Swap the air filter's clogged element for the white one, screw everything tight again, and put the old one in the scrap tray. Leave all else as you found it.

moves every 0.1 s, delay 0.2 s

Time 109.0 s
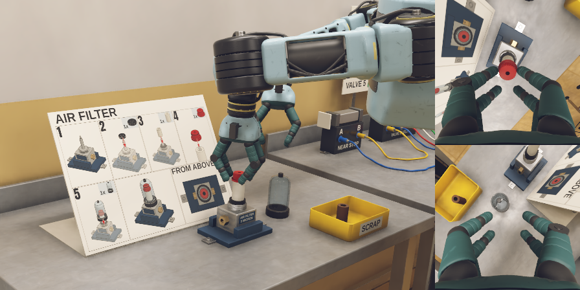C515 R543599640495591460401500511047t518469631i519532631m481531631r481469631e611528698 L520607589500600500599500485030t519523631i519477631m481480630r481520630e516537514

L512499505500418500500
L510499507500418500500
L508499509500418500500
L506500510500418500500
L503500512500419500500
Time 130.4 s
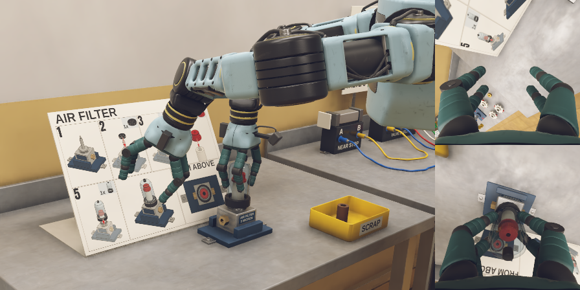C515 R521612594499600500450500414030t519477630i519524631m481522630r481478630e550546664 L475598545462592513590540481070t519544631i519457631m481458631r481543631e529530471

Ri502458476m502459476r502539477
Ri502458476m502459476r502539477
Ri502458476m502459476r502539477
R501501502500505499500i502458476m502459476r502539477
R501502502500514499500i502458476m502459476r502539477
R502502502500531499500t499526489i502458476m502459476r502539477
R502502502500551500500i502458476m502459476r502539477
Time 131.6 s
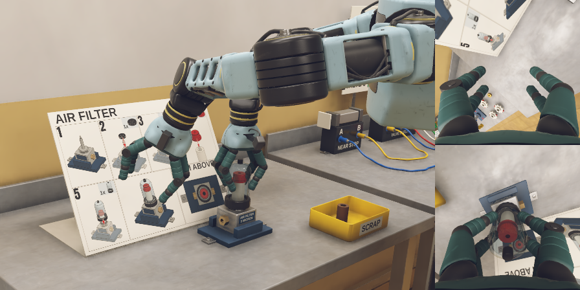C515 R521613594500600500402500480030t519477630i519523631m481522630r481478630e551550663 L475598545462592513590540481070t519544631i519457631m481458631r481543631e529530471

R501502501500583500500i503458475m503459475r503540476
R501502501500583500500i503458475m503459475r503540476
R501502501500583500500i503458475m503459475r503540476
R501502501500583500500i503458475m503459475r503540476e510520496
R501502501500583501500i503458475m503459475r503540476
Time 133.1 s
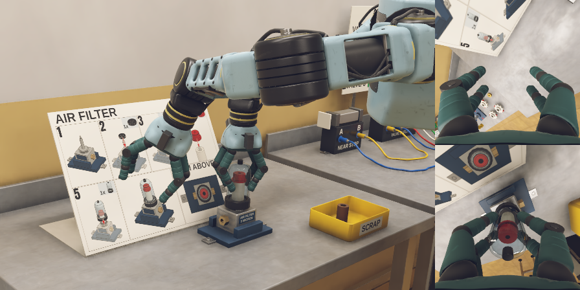C515 R521613593500600500600500509030t519477630i519523631m481523630r481478630e561568658 L476598545462592513590540481070t519544631i519457631m481458631r481543631e529530471

R501502502500582500500i503458476m503459475r503539477e501502499
R501502503500582500500i503458476m503459475r503539477e500500500
R501502503500583500500i503458476m503459475r503539477
R501502503500583500500i503458476m503459475r503539477
R501502502500570500500i503458476m503459475r503539477
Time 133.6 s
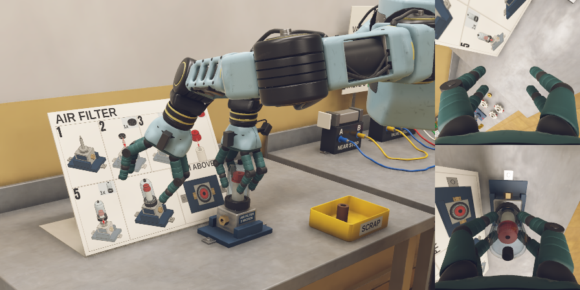C515 R521613593500600500555500417030t519477630i519523631m481523630r481478630e562569658 L475598545462592513590540481070t519544631i519457631m481458631r481543631e529530471

R501502502500547500500i503458476m503459475r503539477
Ri503458476m503459475r503539477
Ri503458476m503459475r503539477
Ri503458476m503459475r503539477
Ri503458476m503459475r503539477
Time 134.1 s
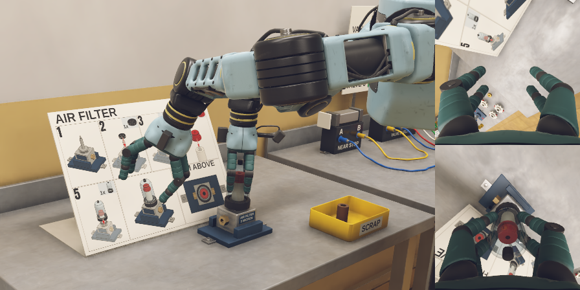C515 R521613594499600500497500400030t519477630i519523631m481522630r481478630e564573655 L475598545462592513590540481070t519544631i519457631m481458631r481543631e529530471

Ri503458476m503459475r503539477
R501501502t499514496i502477491m502477491r502522491
R501499502500499500500t500499500i500499500m500499500r500499500
R501498501500497500500t500498500i500502500m500502500r500498500
R501499501500495500500t500496500i500504500m500503500r500496500
R502499501500482500500t500496500i500503500m500503500r500496500
R502499501500461500500m500503500
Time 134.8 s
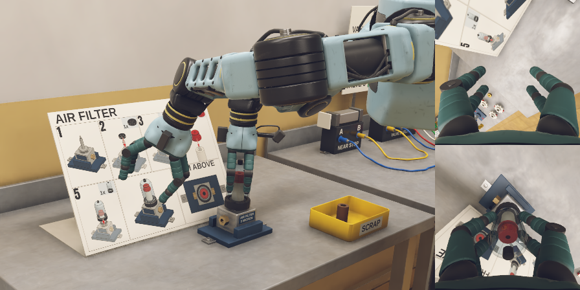C515 R521613594500600500498500400036t519474630i519527631m481526631r481476630e564573655 L475598545462592513590540481070t519544631i519457631m481458631r481543631e529530471

R502499501500441500500i500502500
R502499501501428500500i500501500m500502500
R501499500500423500500m500501500
R501499501500421500500
R501500501500421500500r500499500
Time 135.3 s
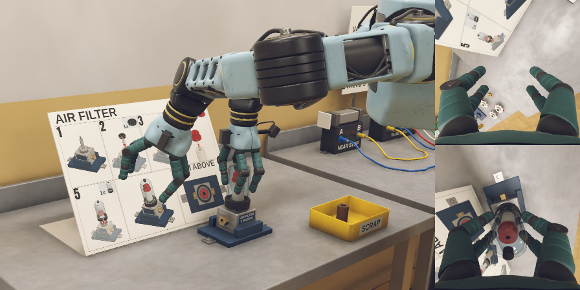C515 R521613594500600500563500422042t519471630i519529631m481529631r481473630e560568659 L475598545462592513590540481070t519544631i519457631m481458631r481543631e529530471

R501500501500421500500t500499500i500501500m500501500r500498500
R501500501500421500500
R501499501500420500500
R501499500500420500500t500499501m500501500r500498501
R501499500500420500500
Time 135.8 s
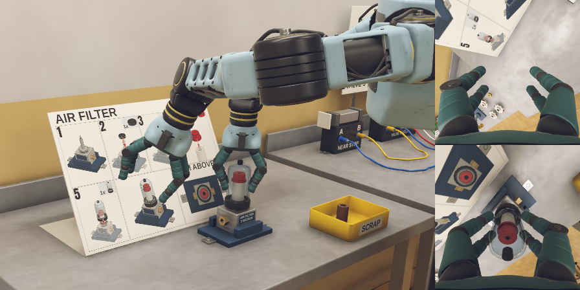C515 R521613594500600500599500516043t519471630i519530631m481529631r481471630e556560662 L475598545462592513590540481070t519544631i519457631m481458631r481543631e529530471

R501499500500420500500
R501499501500420500500
R502500501500420500500
R501500501500421500500
R501500501500421500500
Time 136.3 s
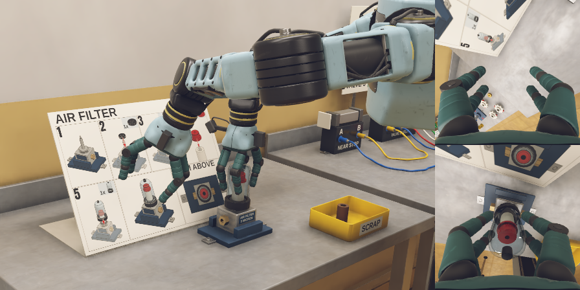C515 R521613594500600500535500594044t519470631i519530631m481530631r481469631e553553663 L475598545462592513590540481070t519544631i519457631m481458631r481543631e529530471

R501499501500421500500
R501499501500420500500
R501499501500420500500
R502500500500420500500
R501499500500420500500
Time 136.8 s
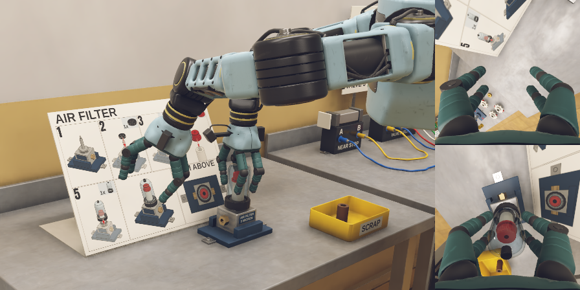C515 R521613594500600500436500577044t519470631i519530631m481530631r481469631e551547663 L475598545462592513590540481070t519544631i519457631m481458631r481543631e529530471

R501500500500420500500
R501499501500420499500
R501499501500420500500
R501499501500421500500
R501500500500433500500
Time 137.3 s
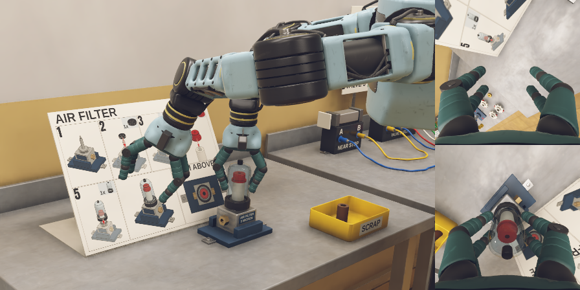C515 R521613594500600500402500482044t519470631i519530631m481530631r481469631e549542663 L475598545462592513590540481070t519544631i519457631m481458631r481543631e529530471

R501500500500455500500
hold
hold
hold
hold
